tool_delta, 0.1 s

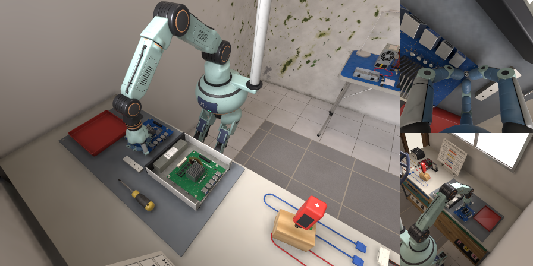R -268 682 555, 0 100 0, -47 0 -88, 12, tips 0 -14 133, 12 7 132, -12 7 133. Base. Camera 703, -2 72 69, 100 3 0

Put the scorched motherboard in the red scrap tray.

R500497500t500500500i500500500m500500500 B500500500
